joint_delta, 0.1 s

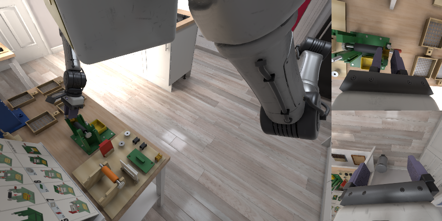R joints 34 20 -29 77 -145 96 -10, 575 -235 314, 3 7 -100, 52 -85 -4, 94. L joints -8 57 -101 106 13 -41 -78, -172 286 142, -45 -13 -88, -29 96 0, 25. Torso joints 691. Base. Camera -111 -393 721, 41 56 -72, 82 -57 3

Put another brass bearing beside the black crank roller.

R501501500500500500500500 L508516504581499436508509 B500500500
